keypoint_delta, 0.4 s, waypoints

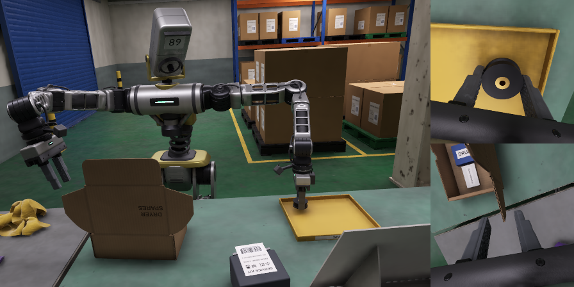R -441 333 779, 26 97 0, -11 3 -99, 35. L 280 554 1001, 0 100 0, 16 0 99, 51. Base. Camera 587, -2 30 95, 100 5 0

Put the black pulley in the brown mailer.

R500500500 L434437468497501490501501509 B500500500
